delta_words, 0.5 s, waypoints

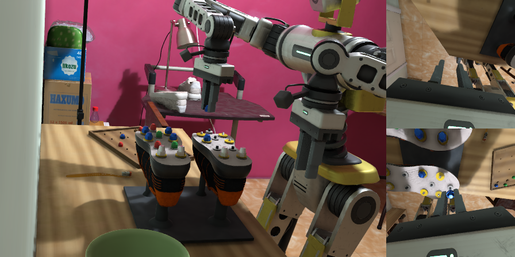R 78 307 1262, 0 100 0, -60 0 80, 16. L 249 302 849, 0 100 0, -26 0 97, 30. Base. Camera 1350, 3 28 96, 99 -12 0

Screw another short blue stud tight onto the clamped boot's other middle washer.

R right 51 down 7 near 59 ccw 41 close 5 L right 1 tipleft 1 B500500500
